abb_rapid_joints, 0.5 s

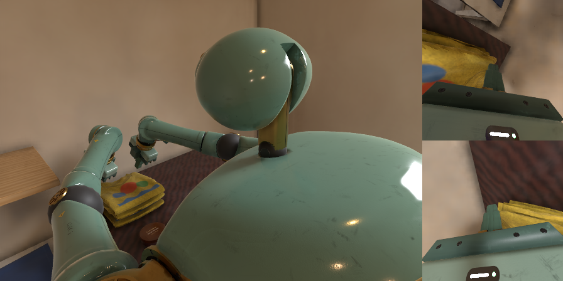R joints 88 6 -55 45 67 -87 -39, 765 -110 85, 56 6 -83, -82 -9 -56, 0. L joints 92 -4 -61 40 64 -97 -8, 743 61 94, 54 13 -83, 81 20 56, 0. Torso joints 274. Base. Camera -72 265 487, 69 -64 -35, -70 -72 -6
T_ROB_R: MoveAbsJ [88.1,5.8,-54.6,45.3,67.2,-86.6,-39.0], vmax, fine, tool0;
T_ROB_R: g_MoveTo 0.0;
T_ROB_L: MoveAbsJ [92.1,-4.2,-61.2,40.0,64.3,-96.9,-8.2], vmax, fine, tool0;
T_ROB_L: g_MoveTo 0.0;
Set_torso [273.5];
Set_base [0.0,0.0,0.0];

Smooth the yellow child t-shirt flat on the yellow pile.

T_ROB_R: MoveAbsJ [87.0,5.5,-55.2,45.2,65.7,-84.9,-38.7], vmax, fine, tool0;
T_ROB_L: MoveAbsJ [90.8,-3.9,-61.7,40.3,63.2,-95.4,-8.2], vmax, fine, tool0;
Set_base [0.1,0.0,0.0];
